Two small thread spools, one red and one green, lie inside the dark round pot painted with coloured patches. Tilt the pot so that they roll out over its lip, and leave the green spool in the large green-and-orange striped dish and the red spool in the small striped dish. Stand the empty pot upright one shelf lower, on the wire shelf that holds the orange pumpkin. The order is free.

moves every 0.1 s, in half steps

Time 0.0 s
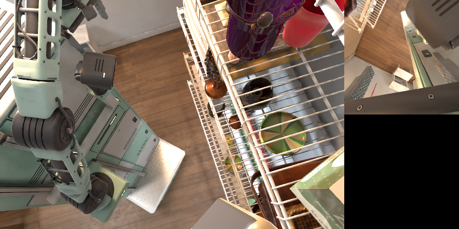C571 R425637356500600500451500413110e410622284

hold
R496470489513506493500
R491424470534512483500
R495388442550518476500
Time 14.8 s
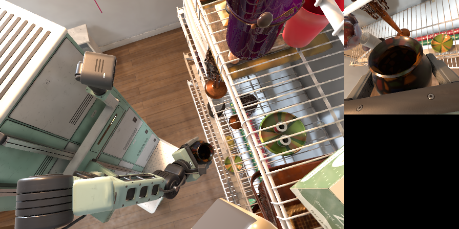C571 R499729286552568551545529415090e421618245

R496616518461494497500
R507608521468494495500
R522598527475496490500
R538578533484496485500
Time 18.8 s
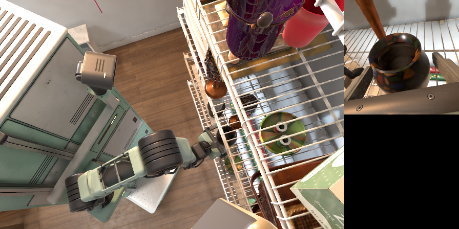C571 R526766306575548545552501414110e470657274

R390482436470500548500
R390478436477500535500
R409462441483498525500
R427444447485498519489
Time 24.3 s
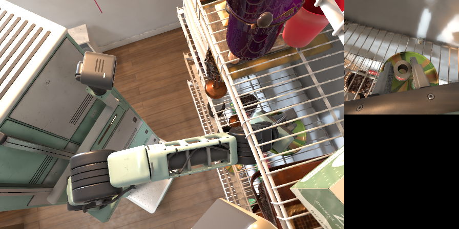C571 R561679298566565539564480426032e440627257

hold
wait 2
R452498483500502500500
R407498462500504500500
R376494448
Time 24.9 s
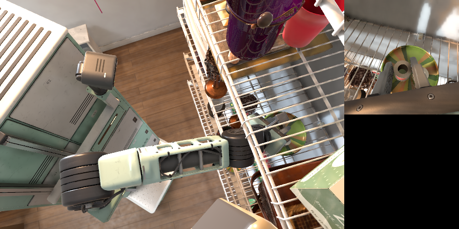C571 R554679295566564538563480425032e433623255

R377498449500506500500
R377500449499512504500
R376500448497520508500
R387506449494530513500
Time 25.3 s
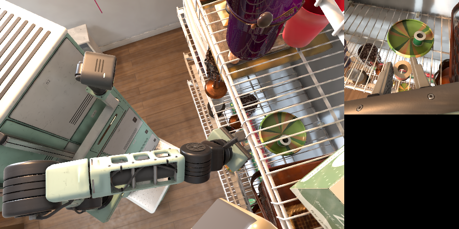C571 R530678284568565533557481420032e410616251

R398512452494538518500
R412530453494542521500
R424550458494544521500
R447580471495536519500
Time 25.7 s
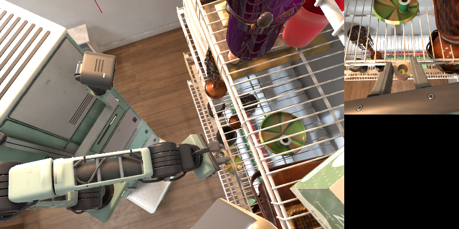C571 R513684275566574513537483409032e395614251

R466604481497522513500
R485624490498502506500
R494634498500486497500
R499620504501478493500
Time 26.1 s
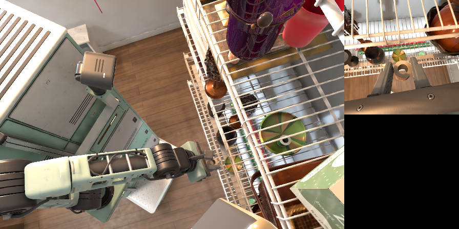C571 R508706272563577508533484407032e401615251

R499598504501478493500
R500578503502480494500
R499574504502482494500
R500594503503484492500e592524486
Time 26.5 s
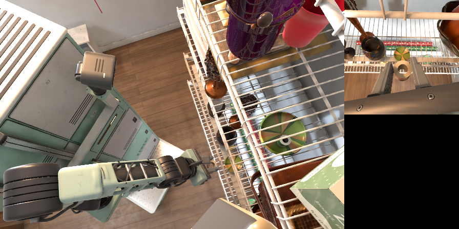C571 R509723272564574518544483412032e415617250

R499618504501488493500e623538493
R504632498501496496500e642554500
R508632499500502497500
R520618503501506498500
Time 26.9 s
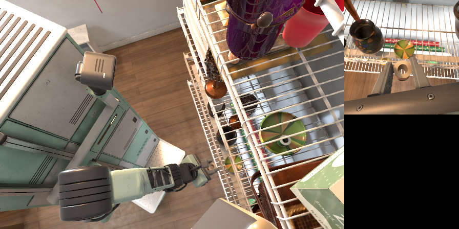C571 R509747273566572522548482414032e440626250

R535602507500506497500
R554578515502506494500
R568560521503504490500
R577544522504502488500
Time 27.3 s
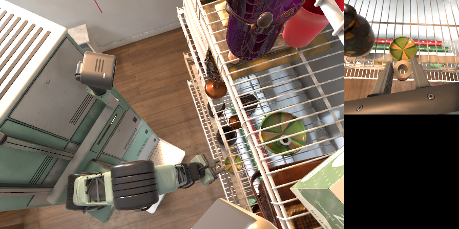C571 R519764275569570520544482412032e460641254

R577530522503500487500
R562522518502500491500
R543520513502500494500
R527522508
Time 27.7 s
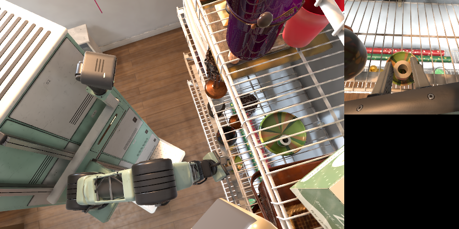C571 R532770278573565521543481412032e468650255

R518522506
R509514505
hold
R499500502
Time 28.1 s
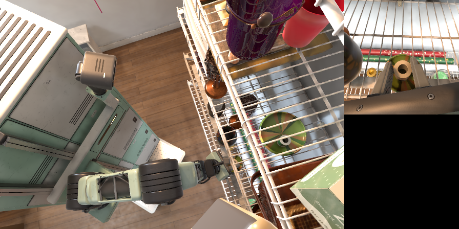C571 R534773279574564521543481412032e471653256

hold
hold
R499500502500500500514
hold
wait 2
